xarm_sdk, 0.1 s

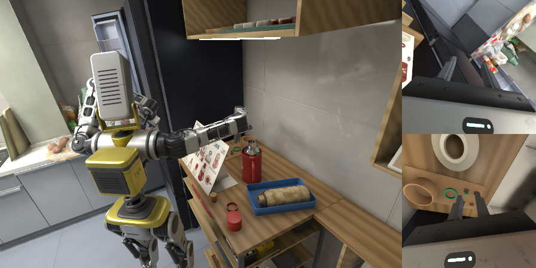R 532 -429 967, 7 12 -99, -89 45 -1, 28. L 358 69 1169, 50 50 -70, 8 78 62, 58. Base. Camera -630 -510 1630, 86 23 -46, 20 -97 -12
right.set_servo_cartesian([532.1, -429.5, 966.8, -179.4, 8.2, -117.0])
right.set_gripper_position(213)
left.set_servo_cartesian([358.2, 68.7, 1169.5, 138.8, 20.8, 157.2])
left.set_gripper_position(445)
base.move(0.0, 0.0, 0.0)

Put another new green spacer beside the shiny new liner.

right.set_servo_cartesian([554.6, -407.1, 932.0, -179.3, 10.4, -133.7])
left.set_servo_cartesian([358.2, 68.7, 1168.9, 138.8, 20.8, 157.2])
